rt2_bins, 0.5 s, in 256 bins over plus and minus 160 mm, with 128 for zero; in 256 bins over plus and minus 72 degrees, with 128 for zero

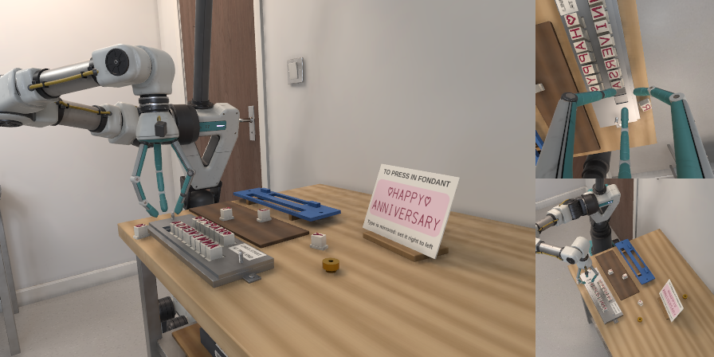R 531 -286 67, 3 0 -100, -65 -76 -2, 39, tips 0 -26 200, 23 13 199, -23 13 200. Camera 1302 -501 268, -84 52 -19, 53 85 -4

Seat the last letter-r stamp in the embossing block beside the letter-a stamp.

0 104 101 123 128 129 81 198 128 128 128 128 128 128 128 128 128
